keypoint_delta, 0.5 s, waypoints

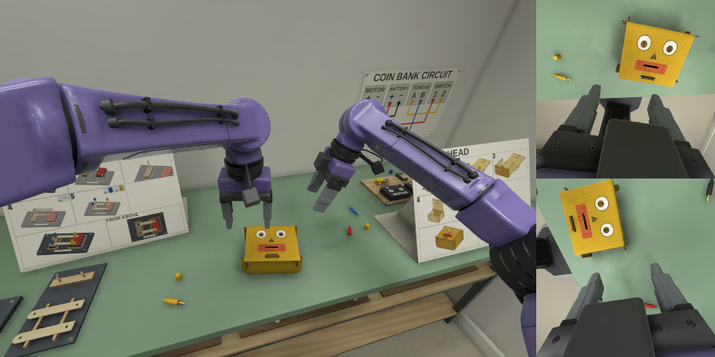R 125 349 441, -34 94 -1, -1 1 100, 70. L -43 334 340, 0 100 0, 100 0 1, 70. Base. Camera 524, 0 55 83, 100 0 0

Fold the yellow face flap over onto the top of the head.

done
